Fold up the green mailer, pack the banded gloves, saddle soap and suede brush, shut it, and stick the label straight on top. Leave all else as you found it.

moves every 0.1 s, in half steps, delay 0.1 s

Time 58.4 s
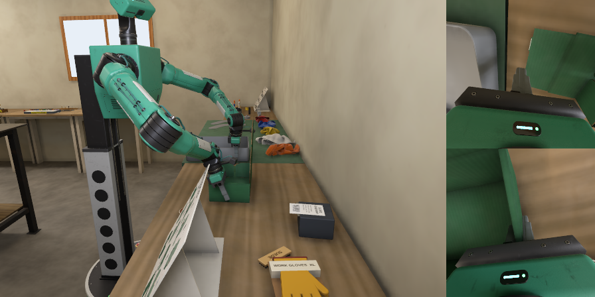C516 R502638538536593496488501401009e453546461 L516627651501599514488515402000e478537719

L498498496
hold
hold
hold
R499514498 L499522503e503506492
R499522498 L500546504e503516488
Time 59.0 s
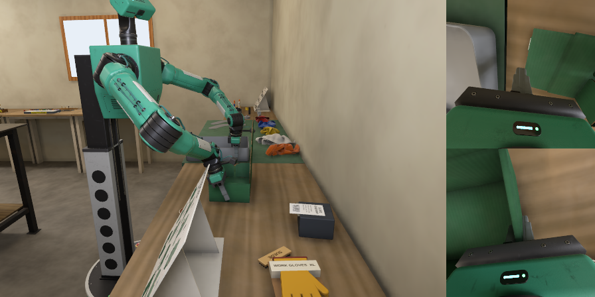C516 R502638538536593496488500401009e453546461 L516627651501599514487514402000e478537719

L501554506e501524487
L501552506e499526487
L502540504e500520489
L500526500
L499510498
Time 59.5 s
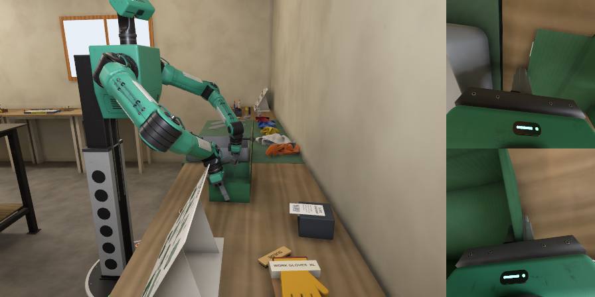C516 R502638538535594496488500401009e453546461 L517640653501599515487515402000e478542716

L499508498
hold
hold
L499508492
L498506486
R501522497 L496504480
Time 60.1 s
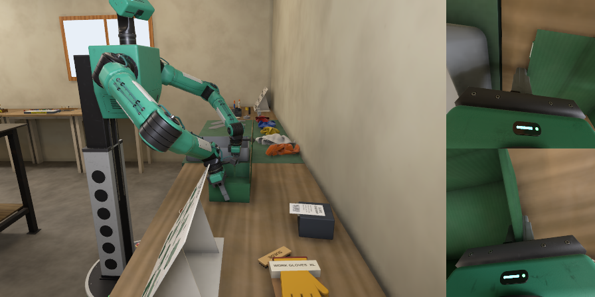C516 R502638538535594496488500401009e454546461 L517640653502599515488515402000e478542716

L496500476
L496488480502500499500
L496472480504500498500
L497458477506500499500
L495454474508500499500
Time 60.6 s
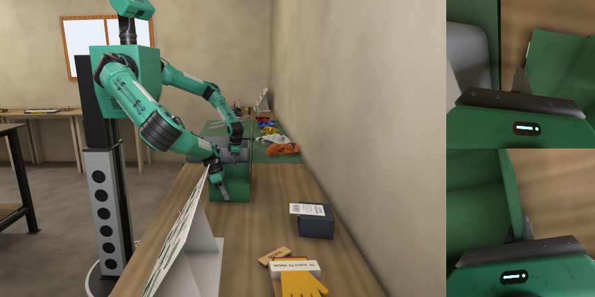C516 R502638538535594496488500401009e453546461 L516636651502598521489521403000e480541714

L494456466508502499500
L494460461509502500500e527484471
L493464459509502500500
L492468456508502499500
L493474453508500499500
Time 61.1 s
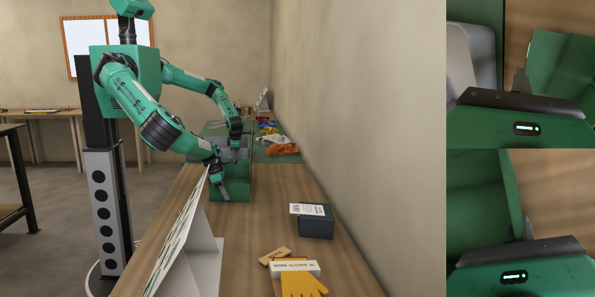C516 R502638538535594496488500401009e453546461 L516625644504595532489533406000e486538706

L493480459506502499500
L497492499492502501500
L502510545477500503500
L505540567469500505500
L506566559467500505500
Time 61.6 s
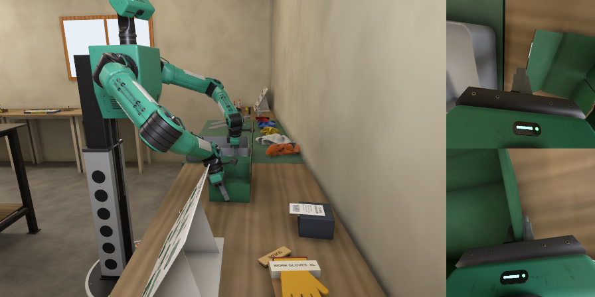C516 R502638538534594497488501401009e454546461 L516624646503597526488526404000e485537709

L503574531471500504500e461520536
L501566506477500501500
L500538496487500501500
L499512498496500500500
hold
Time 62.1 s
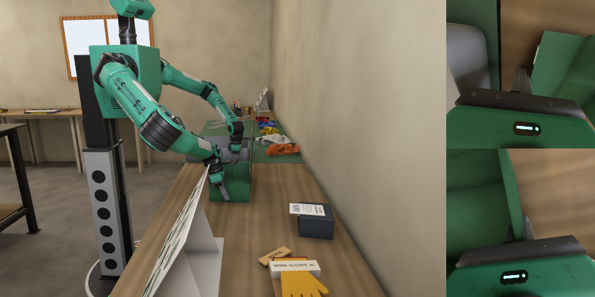C516 R502638538534594496488500401009e453546461 L517639652500600506488506401000e475542719

L499498498
hold
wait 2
L501500497
hold
hold
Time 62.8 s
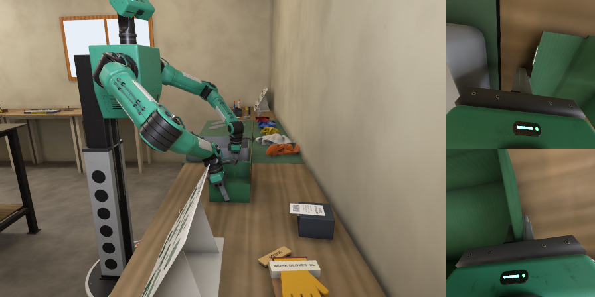C516 R502638538534594496488500401009e454546461 L517639652501600505488506401000e475542719

hold
L494488487494500501500
L491474475490498502500
L492454462
L492434447497500499500
L490420422498502494500e530478478
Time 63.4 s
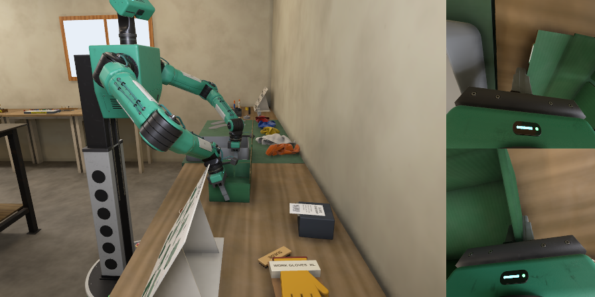C516 R502638538534594496488500401009e454546461 L516634648500600501489501401000e475540720

L489416409498502490520
L488422413499500487500
L491432423499500487539
L490450428498500490500
L490466426498500490520e533496451
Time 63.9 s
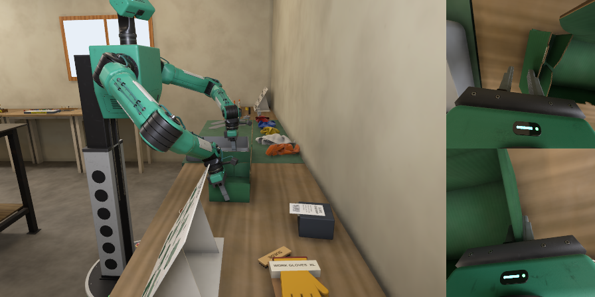C516 R502638538534594497489500401009e454546461 L513613627509600500489501401040e483536712

L491484423500500489500e532506443
L490500422500500489520e527520438
L491522430497500488500e520526441
L491538440497502488508e512532447
L494542461500502489500
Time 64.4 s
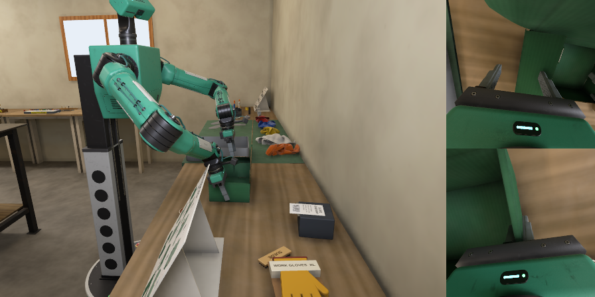C516 R502638538534594497489501401009e454546461 L511610607520598498489500401080e491539697

L496542480500500489500
L499546494497500488500
L499552503497500488495
L501550506500500489500
L501546506500500491474
